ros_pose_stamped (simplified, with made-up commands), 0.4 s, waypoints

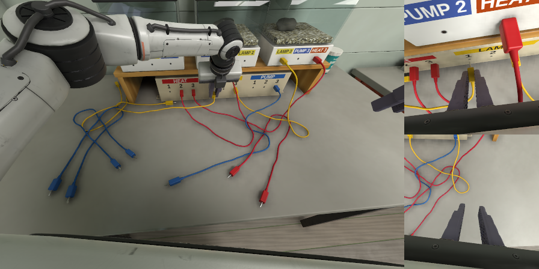R 416 -379 214, 38 0 -93, 0 -100 0, 30. L 649 -7 61, 46 7 -89, 16 -99 0, 13. Base. Head 4 51. Camera 146 5 414, 63 4 -78, 7 -100 0
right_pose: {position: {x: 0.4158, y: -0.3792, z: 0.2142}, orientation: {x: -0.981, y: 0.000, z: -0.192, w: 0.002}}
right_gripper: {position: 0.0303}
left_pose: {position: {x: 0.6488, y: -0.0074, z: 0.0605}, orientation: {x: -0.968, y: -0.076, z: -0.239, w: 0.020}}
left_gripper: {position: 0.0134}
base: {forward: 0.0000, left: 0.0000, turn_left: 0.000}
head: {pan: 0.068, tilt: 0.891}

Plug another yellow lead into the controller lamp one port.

right_pose: {position: {x: 0.4155, y: -0.3791, z: 0.2141}, orientation: {x: -0.981, y: 0.000, z: -0.193, w: 0.003}}
left_pose: {position: {x: 0.6613, y: -0.0056, z: 0.0604}, orientation: {x: -0.967, y: -0.072, z: -0.243, w: 0.019}}
left_gripper: {position: 0.0004}
base: {forward: -0.0002, left: 0.0000, turn_left: -0.001}
head: {pan: 0.079, tilt: 0.889}
